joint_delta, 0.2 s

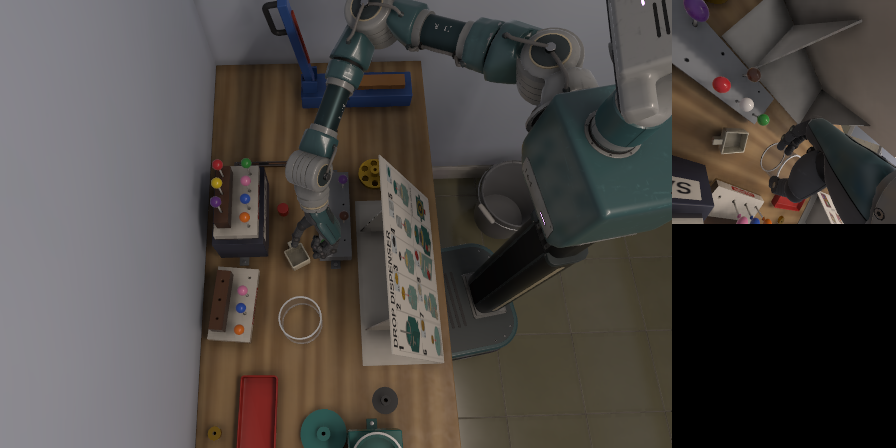R joints 71 46 -99 100 -87 48 54, 504 -68 153, 59 32 -74, -80 38 -47, 39, tips 15 19 125, 24 73 125, 7 74 126, -10 40 66, -21 40 59. Torso joints 874. Camera 514 282 1268, -7 -33 -94, -98 19 1

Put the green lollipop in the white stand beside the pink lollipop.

R475556491542515516383501t501500500i500501500m500500500r500500500l500500499
